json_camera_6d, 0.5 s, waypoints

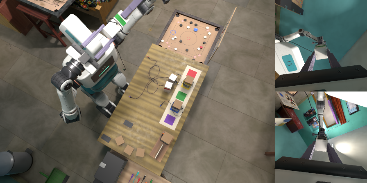R -120 -232 740, 64 -75 16, -68 -65 -34, 49. L -61 -305 755, -64 76 -16, 36 10 -93, 48. Base. Camera 1416, -7 -32 -95
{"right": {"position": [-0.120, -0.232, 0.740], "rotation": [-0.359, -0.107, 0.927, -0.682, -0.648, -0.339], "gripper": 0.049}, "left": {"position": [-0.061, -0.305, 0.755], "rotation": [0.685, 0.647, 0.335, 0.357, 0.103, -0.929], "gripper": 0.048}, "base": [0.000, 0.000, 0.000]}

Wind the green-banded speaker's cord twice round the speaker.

{"right": {"position": [-0.120, -0.233, 0.741], "rotation": [-0.359, -0.107, 0.927, -0.684, -0.646, -0.340], "gripper": 0.039}, "left": {"position": [-0.061, -0.304, 0.755], "rotation": [0.686, 0.646, 0.335, 0.359, 0.100, -0.928], "gripper": 0.039}, "base": [0.000, 0.000, 0.000]}
